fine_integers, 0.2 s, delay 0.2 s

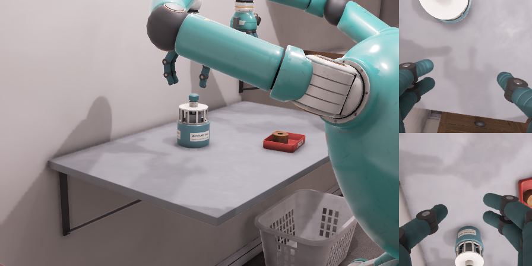R 593 -216 954, 1 0 -100, -100 1 -1, 41, tips 0 -30 145, 12 28 147, -12 28 147. L 542 109 940, 0 -1 -100, -99 -15 0, 73, tips 0 46 145, 12 -44 147, -12 -44 147. Base. Camera -360 1195 1206, 60 -75 -28, -78 -62 2
59291,-21605,95412,-22088,22283,-104,4073,0,-2962,14508,1151,2827,14681,-1152,2815,14663,54189,10907,94048,23772,-20415,95,7273,0,4566,14519,1152,-4425,14679,-1152,-4410,14677,0,0,0

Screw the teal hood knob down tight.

59300,-21623,95401,-22090,22287,-109,4072,0,-2974,14505,1152,2823,14685,-1151,2905,14623,53992,11213,94138,23777,-20369,-2,7327,0,4644,14581,1151,-4479,14677,-1152,-4465,14676,1,5,2
